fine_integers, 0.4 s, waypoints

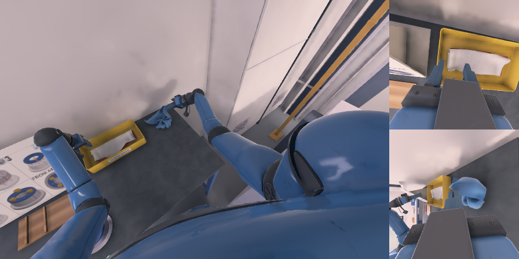R 746 -108 134, 36 79 -49, 31 -60 -74, 2. L 640 369 132, 36 4 -93, 25 -97 5, 48. Base. Camera 98 -28 777, 54 -22 -81, -38 -92 0
74605,-10825,13395,-21356,-1438,-5994,184,63972,36914,13245,30555,4021,5831,4821,0,0,0

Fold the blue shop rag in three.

74575,-10797,17030,-21348,-1453,-6001,168,64013,36919,16839,30552,4021,5840,4821,4,8,3
